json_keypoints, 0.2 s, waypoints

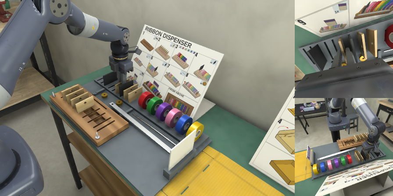R 634 136 65, 0 -1 -100, 0 -100 1, 16. Base. Camera 121 -549 637, 55 56 -61, 72 -70 1
{"arm": {"points": [634.4, 136.9, 185.3, 634.0, 153.9, 65.2, 633.9, 118.2, 65.4]}, "base": [0.0, 0.0, 0.000]}

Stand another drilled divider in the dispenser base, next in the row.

{"arm": {"points": [634.2, 137.1, 175.4, 633.9, 154.1, 55.3, 633.8, 118.5, 55.5]}, "base": [-0.2, 0.1, 0.000]}
